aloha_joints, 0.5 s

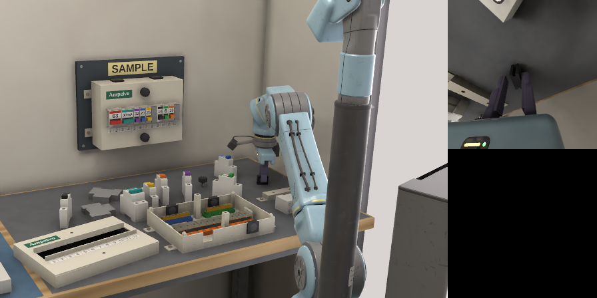R joints 37 50 -8 59 -18 85 64, 559 -424 27, 0 0 -100, 73 -68 0, 25. Torso joints 393. Base. Camera -511 980 621, 63 -72 -28, -75 -66 4
[0.641, 0.876, -0.145, 1.021, -0.308, 1.486, 1.116, 0.34, 0.393, 0.000, 0.000, 0.000]

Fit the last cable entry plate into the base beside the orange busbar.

[0.640, 0.870, -0.145, 1.036, -0.304, 1.473, 1.120, 0.11, 0.393, 0.000, 0.000, 0.000]
